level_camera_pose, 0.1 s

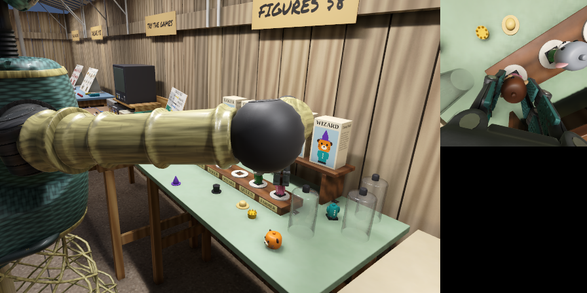R 213 403 888, 1 100 0, 22 0 98, 42. Base. Camera 505, 1 32 95, 100 -2 0
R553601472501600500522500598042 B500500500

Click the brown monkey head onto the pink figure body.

R553602472501600500522500598032
